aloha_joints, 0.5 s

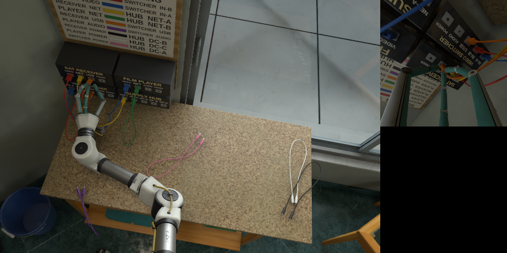R joints 54 3 -84 70 -38 -56 2, 776 193 292, 98 20 -5, -21 97 -12, 13, tips 0 -20 200, 7 6 200, -8 6 201. Torso joints 448. Base. Camera 99 -202 1419, 45 -3 -89, 11 -99 8
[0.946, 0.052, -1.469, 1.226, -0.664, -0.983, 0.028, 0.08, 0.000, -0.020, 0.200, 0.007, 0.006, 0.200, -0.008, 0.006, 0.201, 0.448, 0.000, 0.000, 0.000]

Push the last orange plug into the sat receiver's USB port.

[0.949, 0.049, -1.465, 1.187, -0.670, -0.968, 0.049, 0.00, 0.000, -0.020, 0.200, 0.003, -0.003, 0.198, 0.000, -0.002, 0.196, 0.448, 0.000, 0.000, 0.000]
